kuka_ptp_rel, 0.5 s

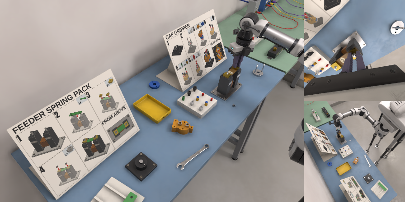R joints 82 104 -78 86 -76 102 32, 674 -331 1016, 0 0 -100, -42 -91 0, 12. Torso joints 580. Base. Camera 305 697 1736, 48 -53 -69, -74 -67 0

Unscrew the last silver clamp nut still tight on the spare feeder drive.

PTP_REL {A1 -0.08, A2 0.79, A3 -0.86, A4 -0.15, A5 0.61, A6 -0.38, A7 -59.70}
GRIP(0.2)
